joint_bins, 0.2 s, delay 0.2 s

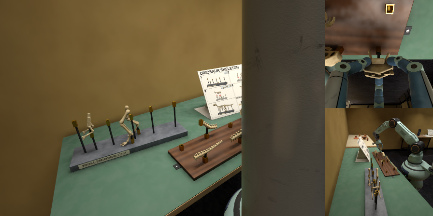R joints 60 46 74 -11 67 66, 211 -533 84, -33 -1 -94, -48 -86 17, 41, tips 0 -28 147, 25 14 147, -26 15 147. Torso joints 284. Base. Camera -91 310 408, 82 -43 -39, -50 -86 -9

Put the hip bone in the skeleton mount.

128 128 128 128 128 128 38 128 134 125 121 125 124 136 124 125 128 128 128 128
